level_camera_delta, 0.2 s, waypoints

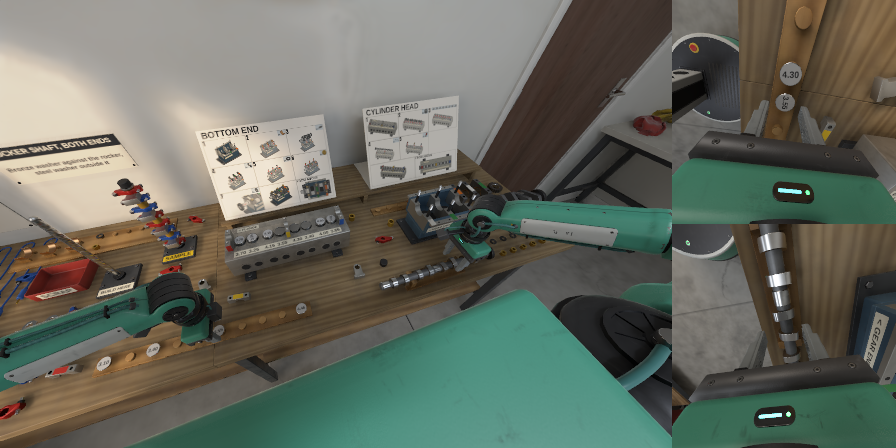R 367 600 375, 0 100 0, -31 0 95, 52. L -320 631 182, 0 100 1, -30 -1 95, 45. Base. Camera 1478, 0 76 66, 100 0 0

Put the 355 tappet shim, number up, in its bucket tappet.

R500500501 L501506501500500500500 B500500500
